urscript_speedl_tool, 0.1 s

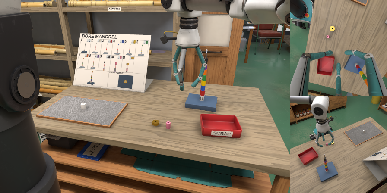R 141 302 719, 0 100 0, 46 0 89, 48, tips 0 -31 200, 26 15 200, -26 15 199. Camera 1210, -1 43 90, 100 2 0

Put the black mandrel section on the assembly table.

speedl(in_tool([-0.068, 0.220, -0.180, 0.00, 0.00, 0.00]), a=5)
rq_move(185)
set_thumb([0.000, 0.000, 0.000])
set_index([0.000, 0.000, 0.000])
set_middle([0.000, 0.000, 0.000])
